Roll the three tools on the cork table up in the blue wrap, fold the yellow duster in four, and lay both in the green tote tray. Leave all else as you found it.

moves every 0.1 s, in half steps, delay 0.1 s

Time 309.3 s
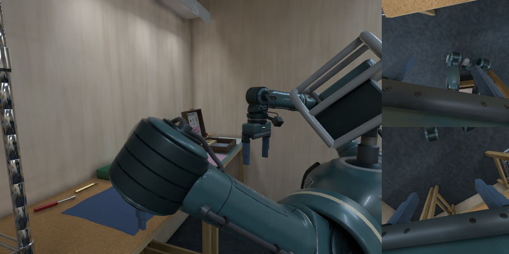C509 R555557441500600500428500431110e622514474 L481575385500600501572500570110e492517311

hold
R500496500 L500496500
R500484500e500484500 L500484500e500484500
R500468500e500466500 L500468500e500466500
R500454500e500456500 L500454500e500456500
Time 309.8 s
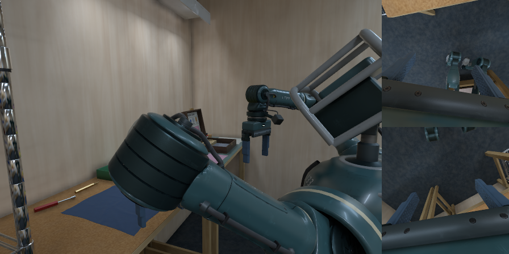C509 R555554441500600500428500431110e622512474 L481573385500600501572500569110e492516311

R500448500e500454498 L500448500e502454500
R500448500e500456498 L500448500e502456500
R500456500e500458500 L500456500e500458500
R500460500e500458500 L500460500e500458500
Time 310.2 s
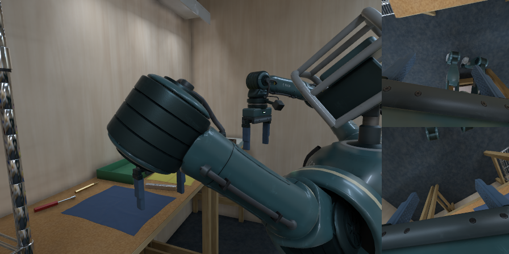C509 R555543441500600500428500431110e622503474 L481562385500600501572500570110e492506311

R500460500e500458500 L500460500e500458500
R500460500e500460500 L500460500e500460500
R500462500e500462500 L500462500e500460500
R500466500e500462502 L500466500e498462500
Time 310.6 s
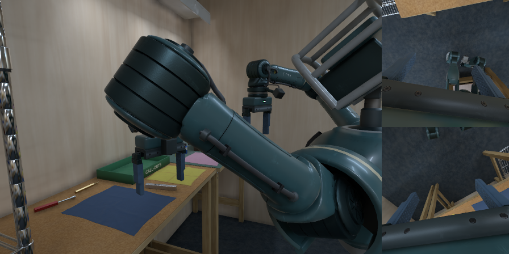C509 R555535441500600500428500431110e622494474 L481553385500600501572500570110e492497311

R500476500e499464504 L500474500e496464499
R500490500
R500498500
hold
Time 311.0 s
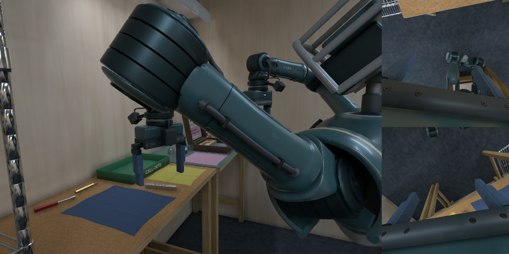C509 R555531441500600500428500431110e622487475 L481549385500600501572500569110e492490311

hold
hold
L505506507517496489500
L509514516536492475500
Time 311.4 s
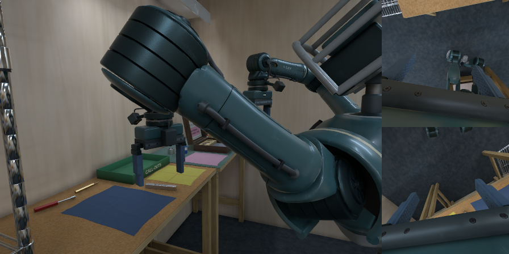C509 R555531441500600500428500431110e622487474 L481549386500600502572499570110e492491311

L513524523551490462500
L516528530561488456500
L517528534565484453500
L516524532566482451500
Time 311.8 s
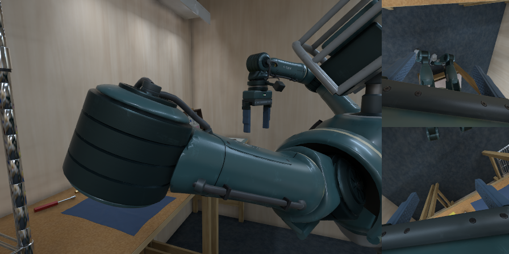C509 R555531441500600500428500431110e622487474 L484554391526587541559452565110e488509298

L512520529564478450500
L506516530561472452500
L504512531559466451500
L501510533555460452500
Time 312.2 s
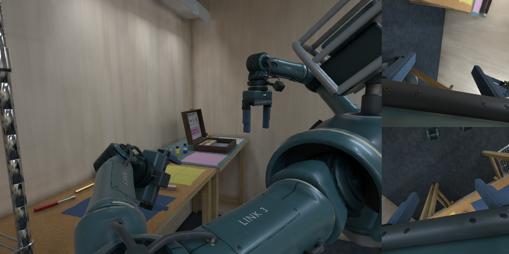C509 R555531441500600500428500431110e622487474 L486559398540545580523411539110e491536285

L501508545544454448500e540606484
L502508560534456444500e527602510
L504514568520466445500e500570531
L505524571505478448500e477536542
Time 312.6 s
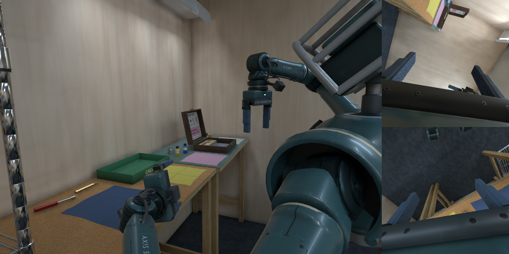C509 R555530441500600500428500431110e622487474 L487561409521505598477403510110e499559282

L503530572494488454500e462518551
L501532572488496459500e456508560
L502532568483502466500e454498564
L503528564480506471500e451484565
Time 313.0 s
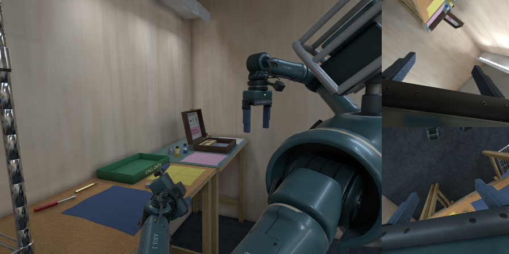C509 R555530441500600500428500431110e622487474 L488567424515503599445417511110e492566294

L502522560474510476500e452472563
L499518551467514481500e456464562
L499512535460516485500
L498508520453514492500
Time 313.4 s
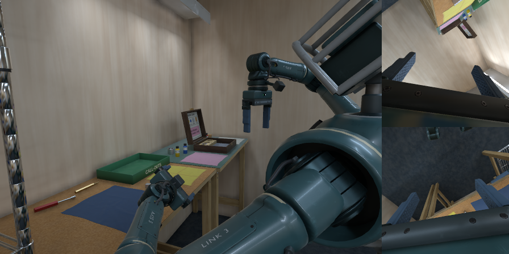C509 R555530441500600500428500431110e622487474 L489572437526519595434432532110e483562308

L495508503441510498500
L494510489433504500500
L490510471425496508500
L488510459421492516500
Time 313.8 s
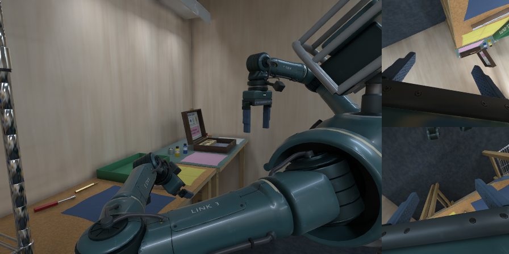C509 R555531441500600500428500431110e622487474 L489574436531558575436455562110e476550319

L487506448421486524500
L487502444424484529500
L491494447436488529500
L495490456452492524500
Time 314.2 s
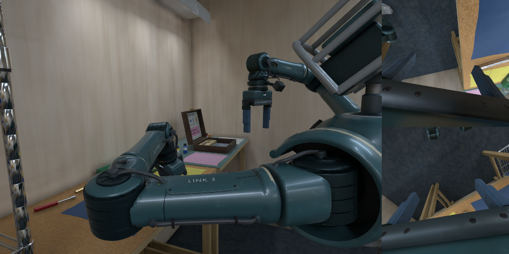C509 R555531441500600500428500431110e622487474 L486575426511593534434481573110e473538332

L498492473474496515500
L498498489491498506500
hold
hold
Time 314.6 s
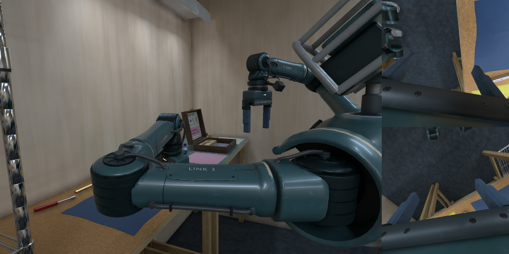C509 R555531441500600500428500431110e622487474 L485573421501598518433487573110e473533338

hold
L502500500
hold
L504502501
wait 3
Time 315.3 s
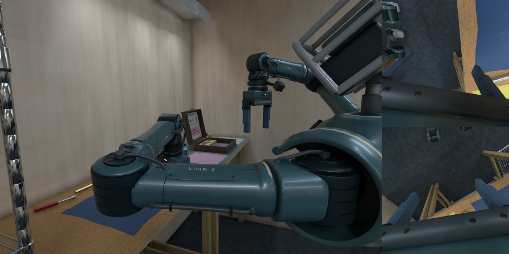C509 R555531441500600500428500431110e622487474 L486574421501598518434488574110e473533338

B503499503
B511495511
B524490523
B536485536
B546482546
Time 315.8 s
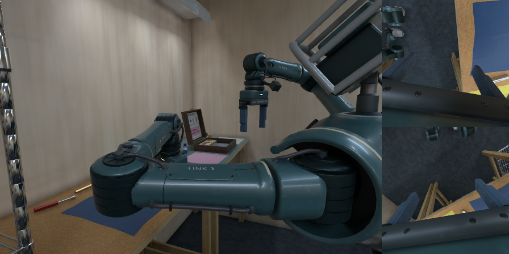C509 R551530444500600500430500428110e617487480 L482573421501598518431487571110e472533339

L498500502 B554480552
B558478556
B559478558
B557479556
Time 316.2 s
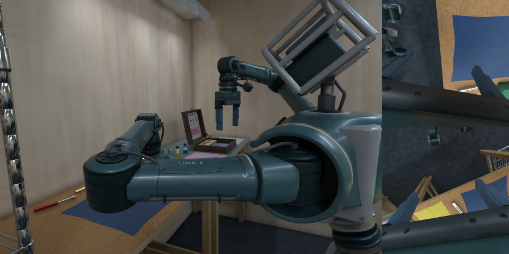C509 R530531458500600500442500419110e590487503 L465573425498598518421487560110e468533341

B552480551
B545483544
B535486535
B523491523
